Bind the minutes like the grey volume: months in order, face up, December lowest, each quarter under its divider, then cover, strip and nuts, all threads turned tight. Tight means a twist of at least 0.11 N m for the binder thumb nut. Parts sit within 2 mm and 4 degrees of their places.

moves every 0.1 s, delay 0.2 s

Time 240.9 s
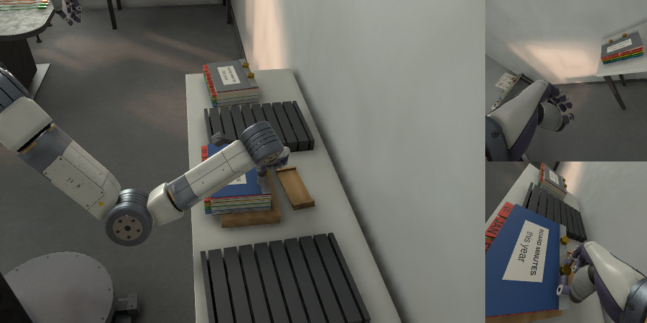C541 R511680445501600503528496596010t517529607i517565608m506544574r490540566l478539560e437667400 L363633582512599513432517429010t515465624i521441626m504440625r488440621l472438609e267629567

R500500499500500500500t501512494i503486493m500500497r500500497l501501497
Rt501507496i502491495m500500497r500500497
Rm500500497l501500498
R499500499500507500500t501511495i502488494m500500497r500500497l500500498
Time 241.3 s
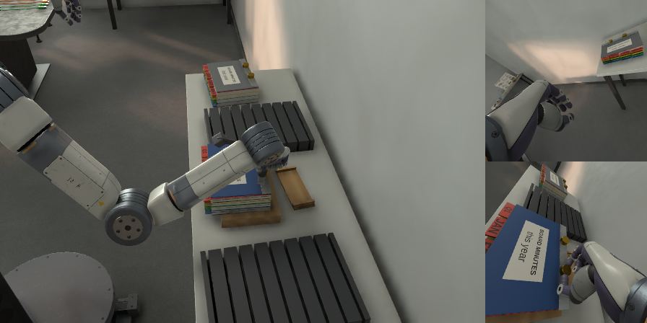C541 R511680445501600504528496596009t517530606i518564608m506544571r490540562l479540556e437667400 L362633582512599513432517429010t515465624i521441626m504440625r488440621l472438609e267629567

R499500499500519500500t501510495m500500497l500500498e488511505
R499500498500533500500t500507497i501490496m500500497r500500497l500500498
R499500498500547500500t501507497m500500497r500501497l500501498
R499500498500555500500t501508496m500500497e472522522
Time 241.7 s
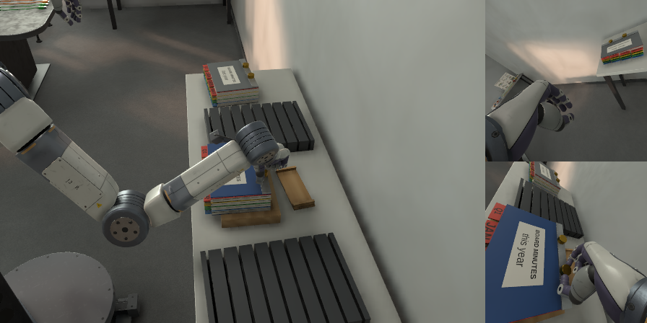C541 R511680445502600503543497590008t517530606i518564608m506544567r490540559l479540554e435669401 L363633582512599513432517429010t515465624i521441626m504440625r488440621l472438609e267629567

R499500498500558500500t501510495i502487493m500501498l500501499
R498500499500558500500t502512494i503486492m500501498r499501499l500501499
R498500499499558500500t502514493i504484491
R499500500499558500500t502516492i504482490r499501499
